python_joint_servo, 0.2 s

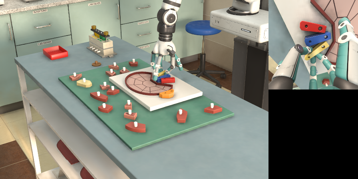R joints 6 29 128 3 16 61, 483 -43 888, 11 0 -99, 33 -94 4, 15, tips 0 -16 146, 100 -33 139, 9 12 147, -9 12 146, -99 -32 139. Torso joints 741. Base. Camera 1436 1347 1586, -45 -79 -42, -86 52 -4
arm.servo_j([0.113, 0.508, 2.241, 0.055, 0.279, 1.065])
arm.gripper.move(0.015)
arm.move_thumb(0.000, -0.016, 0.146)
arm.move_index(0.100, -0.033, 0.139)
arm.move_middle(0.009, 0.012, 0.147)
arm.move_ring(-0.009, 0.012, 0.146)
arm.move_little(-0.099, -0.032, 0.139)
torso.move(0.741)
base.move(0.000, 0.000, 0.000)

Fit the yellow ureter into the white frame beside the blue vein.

arm.servo_j([0.112, 0.508, 2.242, 0.054, 0.279, 1.067])
arm.gripper.move(0.000)
arm.move_thumb(0.000, -0.013, 0.145)
arm.move_index(0.099, -0.032, 0.140)
arm.move_middle(0.008, 0.008, 0.145)
arm.move_ring(-0.009, 0.011, 0.146)
arm.move_little(-0.099, -0.032, 0.140)
